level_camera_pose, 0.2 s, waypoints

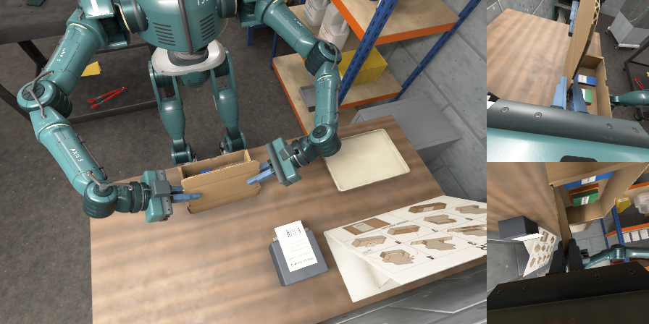R -111 616 220, 81 53 26, -30 0 95, 7. L 34 620 265, -81 53 -24, -28 1 96, 7. Base. Camera 1623, 2 89 45, 100 -2 0
R472654305581553526470500595007 L508655316419553476472501596007 B500500500

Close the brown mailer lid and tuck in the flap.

R472654305582552524472500596000 L508655317419553475471500596014
